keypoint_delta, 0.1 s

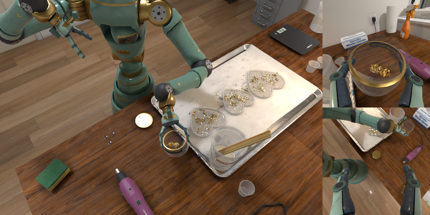R -232 453 567, 61 79 -9, -1 -11 -99, 83, tips 0 -50 96, 0 49 97. L 41 645 341, 21 29 -93, -97 17 -16, 71, tips 0 43 97, 0 -39 97. Camera 818, 0 80 59, 100 1 0

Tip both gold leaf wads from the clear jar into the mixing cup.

R545546476451517529498521533 L521474519561499503521484519t500451487i500560470
